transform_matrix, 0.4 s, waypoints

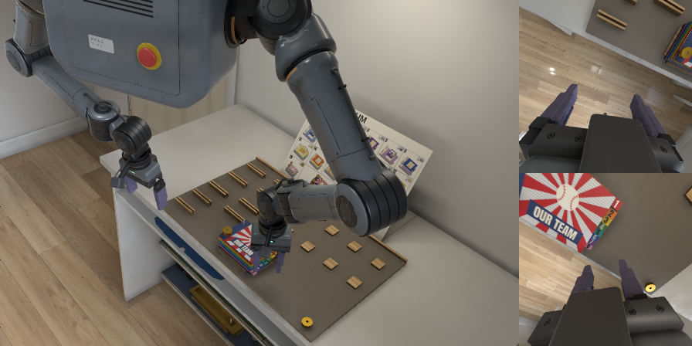R 77 -265 84, 0 0 -100, 35 -94 0, 46. L 93 84 165, 17 -3 -99, -22 -98 0, 94. Base. Camera -803 -501 1053, 76 24 -60, 36 -93 8
right matrix: 0.937 0.350 0.002 0.077 0.350 -0.937 -0.003 -0.265 0.001 0.004 -1.000 0.084; gripper: 0.046
left matrix: 0.961 -0.218 0.169 0.093 -0.216 -0.976 -0.035 0.084 0.172 -0.003 -0.985 0.165; gripper: 0.094
base: 0.000 0.000 0.000

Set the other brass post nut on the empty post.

right matrix: 0.311 0.950 -0.004 0.028 0.950 -0.311 -0.001 -0.347 -0.003 -0.004 -1.000 0.072
left matrix: 0.961 -0.218 0.169 0.093 -0.216 -0.976 -0.034 0.084 0.172 -0.004 -0.985 0.165
